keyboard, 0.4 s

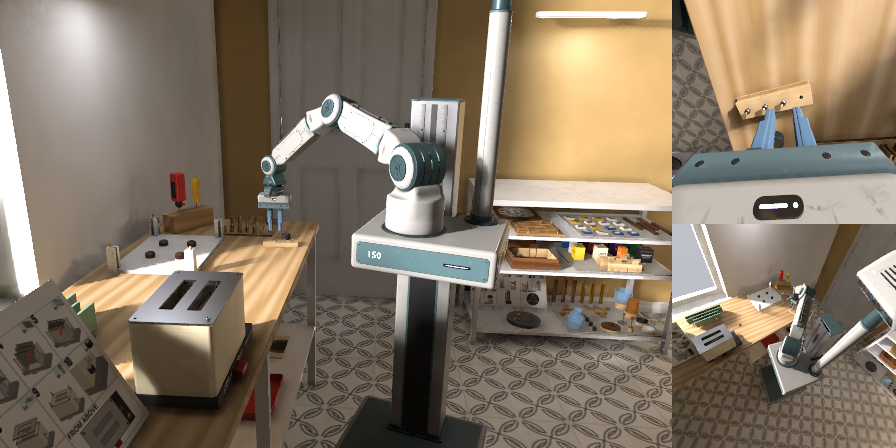R -209 552 1794, 0 100 0, -100 0 6, 22. Base. Camera 623, 0 29 96, 100 -1 0

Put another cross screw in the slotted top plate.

> d1 f26 s1
